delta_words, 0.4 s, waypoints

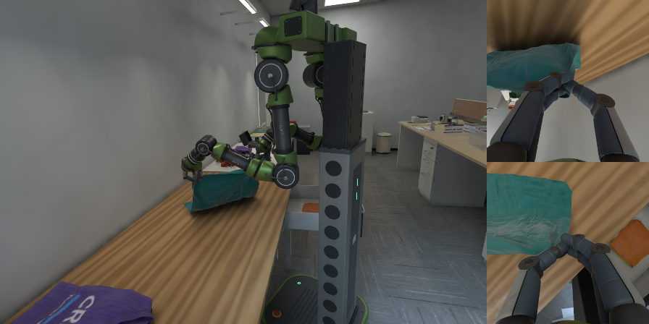R 64 406 1381, -19 93 33, 84 -2 54, 0, tips 0 -5 145, 12 -2 146, -12 4 147. L -258 409 1200, -10 82 56, -98 2 -21, 0, tips 0 2 144, 12 0 146, -12 -4 147. Base. Camera 1411, -2 27 96, 100 6 0

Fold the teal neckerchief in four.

R left 2t500523486i500484490m500479489 L left 2 down 1t500479487i500518490m500519490 B492497513
